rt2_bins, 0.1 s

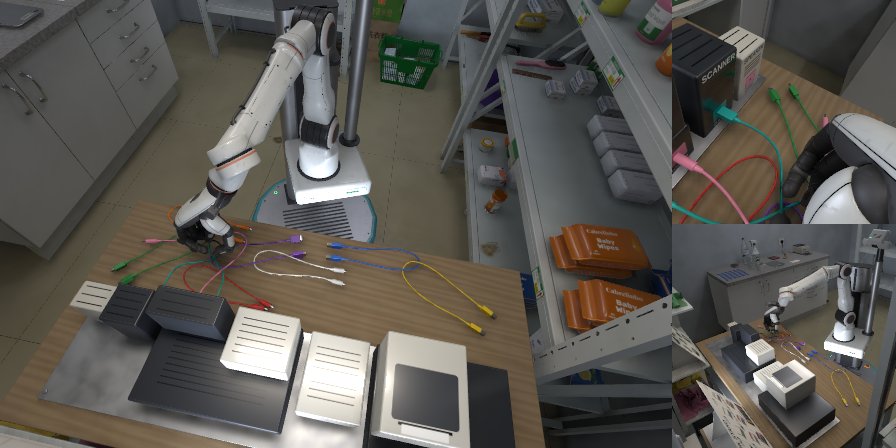R 496 -365 62, 30 10 -95, -36 -91 -21, 9, tips 24 45 155, 25 89 157, 9 62 105, -14 57 94, -30 56 84. Base. Camera 963 -202 810, -54 18 -82, 23 97 5

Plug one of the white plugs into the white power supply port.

0 130 139 127 126 127 138 239 128 128 128 128 128 128 128 128 128 128 128 128 128 128 128 128 128 128
